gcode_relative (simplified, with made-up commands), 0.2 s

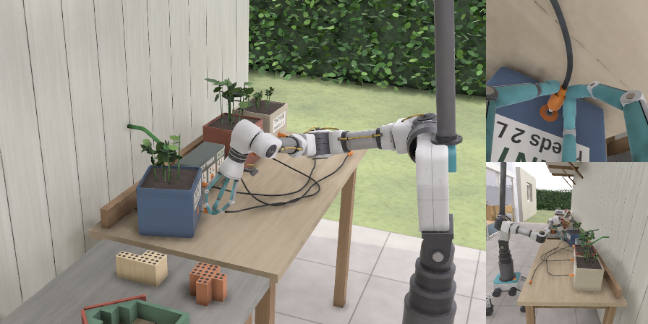R 719 45 879, 36 8 -93, -10 99 5, 5, tips 0 -15 199, 2 3 198, -6 7 197. Base. Camera 123 1872 1871, 24 -89 -39, -96 -27 1

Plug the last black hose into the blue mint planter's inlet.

G91 G1 X0.0 Y0.0 Z0.0 A-0.3 B0.2 C-0.2 S5.6
